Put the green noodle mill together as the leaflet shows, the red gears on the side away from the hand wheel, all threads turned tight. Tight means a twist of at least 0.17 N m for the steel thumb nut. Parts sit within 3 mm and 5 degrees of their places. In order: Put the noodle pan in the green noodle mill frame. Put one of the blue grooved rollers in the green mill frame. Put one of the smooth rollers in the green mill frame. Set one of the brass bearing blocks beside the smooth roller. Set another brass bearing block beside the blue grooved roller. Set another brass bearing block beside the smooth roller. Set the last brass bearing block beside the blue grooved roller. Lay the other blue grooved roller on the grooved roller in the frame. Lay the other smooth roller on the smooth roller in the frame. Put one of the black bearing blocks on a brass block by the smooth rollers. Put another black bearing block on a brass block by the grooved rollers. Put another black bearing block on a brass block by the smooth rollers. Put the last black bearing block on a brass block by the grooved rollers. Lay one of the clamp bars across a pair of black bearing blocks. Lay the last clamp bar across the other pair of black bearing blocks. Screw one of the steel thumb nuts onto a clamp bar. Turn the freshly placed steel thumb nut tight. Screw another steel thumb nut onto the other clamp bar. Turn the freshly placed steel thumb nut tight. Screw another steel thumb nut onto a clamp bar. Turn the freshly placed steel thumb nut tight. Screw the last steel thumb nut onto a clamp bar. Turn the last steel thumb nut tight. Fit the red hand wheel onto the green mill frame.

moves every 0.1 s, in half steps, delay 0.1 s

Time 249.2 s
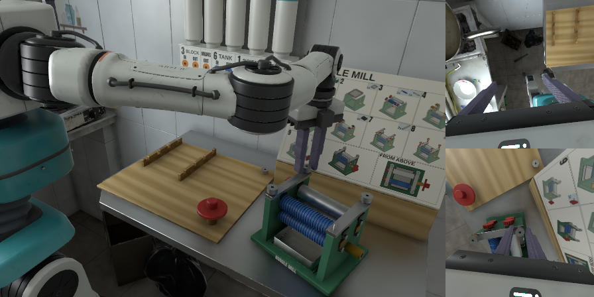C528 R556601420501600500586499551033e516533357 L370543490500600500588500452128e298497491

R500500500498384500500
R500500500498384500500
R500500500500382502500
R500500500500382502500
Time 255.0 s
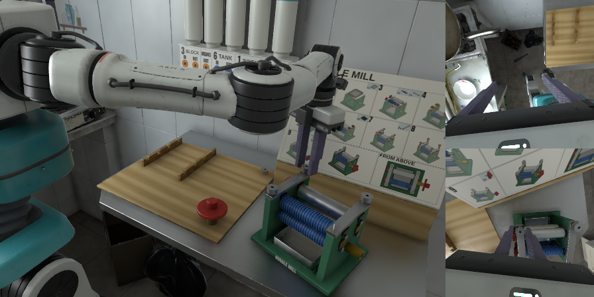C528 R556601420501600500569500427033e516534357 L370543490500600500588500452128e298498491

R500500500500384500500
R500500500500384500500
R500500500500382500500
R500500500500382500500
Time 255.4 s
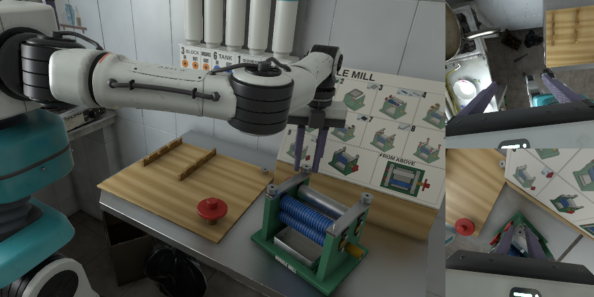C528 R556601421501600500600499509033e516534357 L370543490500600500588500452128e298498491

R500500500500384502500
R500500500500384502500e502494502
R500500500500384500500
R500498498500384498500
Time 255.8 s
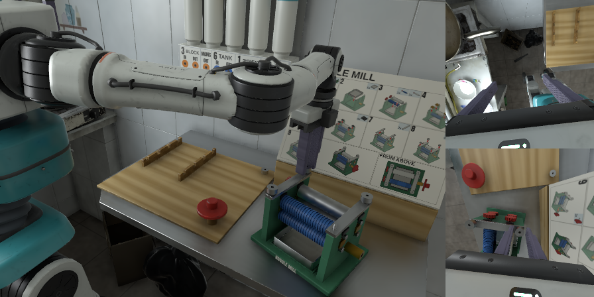C528 R556602421500600500564500577033e516534357 L370543490500600500588500452128e298498491

R500500498500384500500
R500502500498384500500
R500502500498382500500
R500500500500390500479
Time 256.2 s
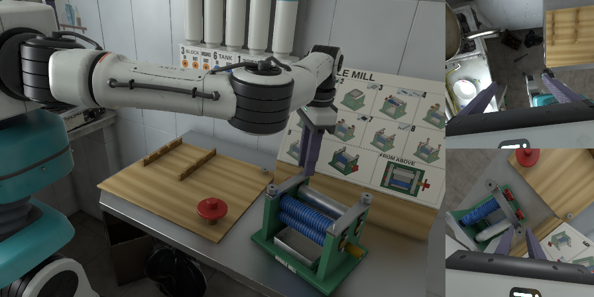C528 R556602420501600500469500595033e516534357 L370543490500600500588500452128e298498491

R500498500500434500500
R500500500500478500500
hold
hold
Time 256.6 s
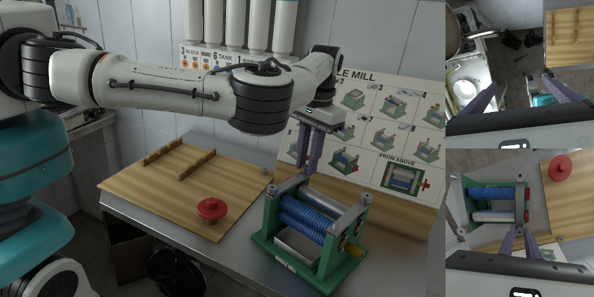C528 R556601420501600500442500582024e516534357 L370543490500600500588500452128e298498491

hold
R500500500500508500500
R500500502500550500500
R500500502500594500500
R500500500500612500500e500492498
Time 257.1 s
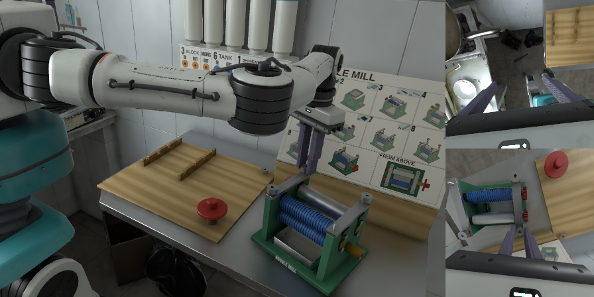C528 R556601420501600500457500590024e516534357 L370543490500600500588500452128e298498491

R500500500500616500500
R500500500500618500500
R500500500500618500500
R500500500500616500500
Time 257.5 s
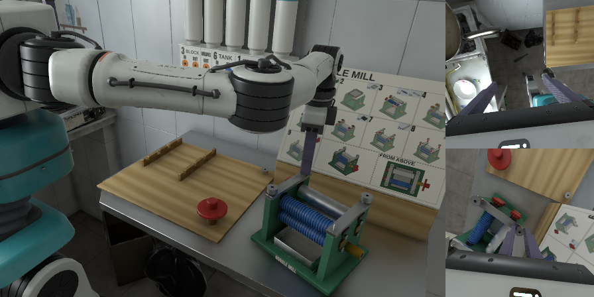C528 R556602420500600500542500591024e516533357 L370543490500600500588500452128e298497491

R500500500500616500500
R500500500500618500500
R500500500500618500500
R500500500500616498500
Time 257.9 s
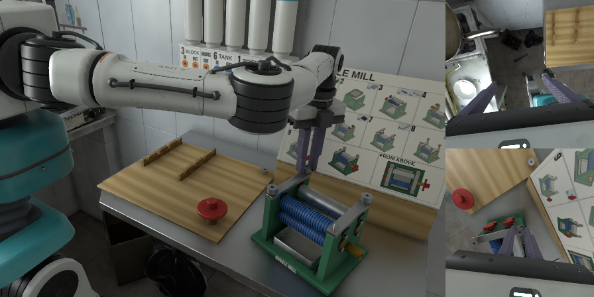C528 R556602420500600500599500512024e516534357 L370543490500600500588500452128e298498491

R500500500500616498500
R500500500500616500500
R498500500500616500500
R498500500500616500500e500494498
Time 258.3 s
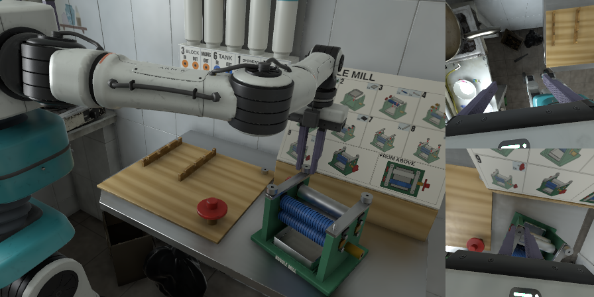C528 R557602420500600500579500438024e516534357 L370543490500600500588500452128e298498491

R498500500500618500500
R498500500500618500500
R498500500500616500500
R498500500500616500500
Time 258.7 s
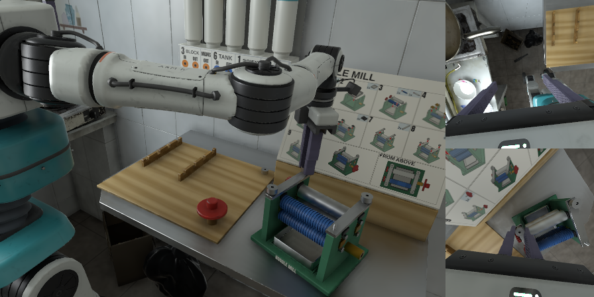C528 R557602420500600500501500400024e516534357 L370543490500600500588500452128e298497491

R498500502500616500500
R498500502500616500500
R498500502500616500500
R498500502500618500500
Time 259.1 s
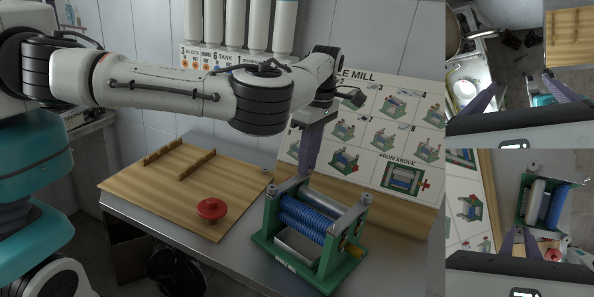C528 R557602420500600500422500437024e516534357 L370543490500600500588500452128e298497491

R500500502500610500500e500492498
R500500502500566500500
R500500502500522500500
hold
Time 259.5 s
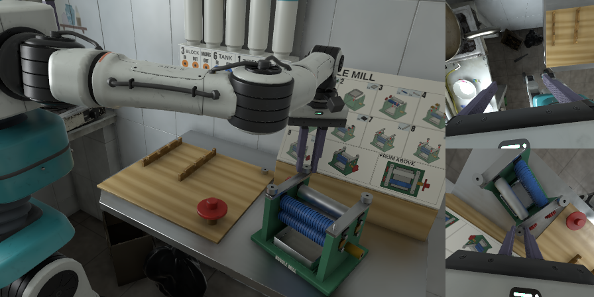C528 R556602420500600500400500507024e516533357 L370543490500600500588500452128e298498491

hold
R500500502500500500510
R500500502500500500509
hold
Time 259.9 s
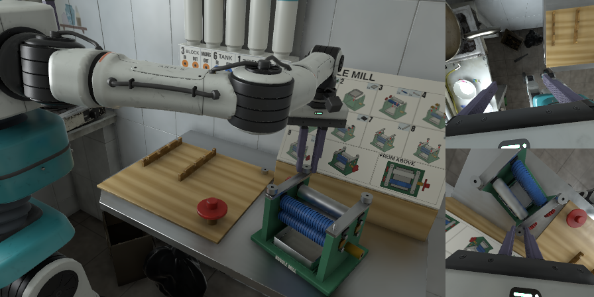C528 R556602420500600500400500508034e516533357 L370543490500600500588500452128e298497491

hold
R500500498500490500500
R500500498500452500500
R500500500500412500500
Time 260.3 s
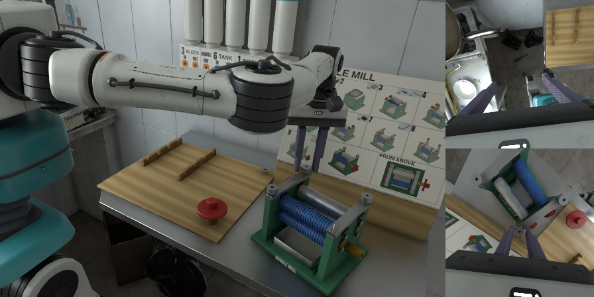C528 R556602420500600500400500491033e516533357 L370543490500600500588500452128e298497491

R500500500500396500500
R500500500500392500500
R500500500500390500500
R500500500500392498500
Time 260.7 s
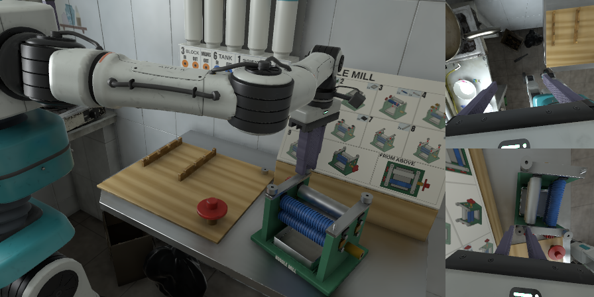C528 R556602420500600500431500428033e516534357 L370543490500600500588500452128e298497491

R500500500500392498500
R500500500500392500500
R500500500500392500500
R500500500500390500500
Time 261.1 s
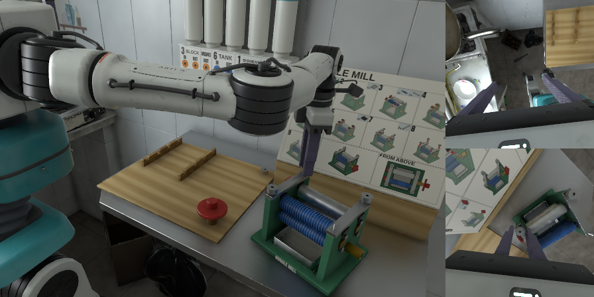C528 R556602420501600500517500402033e516534357 L370543490500600500588500452128e298497491

R500500500500390500500
R500500500500392500500
R500500500500392500500e500494498
R500500500500392500500
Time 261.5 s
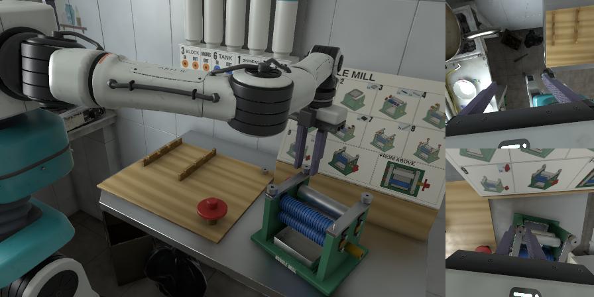C528 R556602420500600500579500439033e516534357 L370543490500600500588500452128e298497491

R502500500500392500500
R500500498500392500500
R500500500500392500500
R500500500500390500500
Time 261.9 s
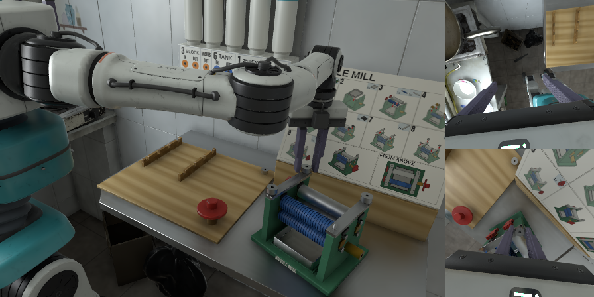C528 R556602420500600501598500517033e516534357 L370543490500600500588500452128e298498491

R500500500498390500500
R500500500498392500500
R500500500500392500500
R500500500500392500500
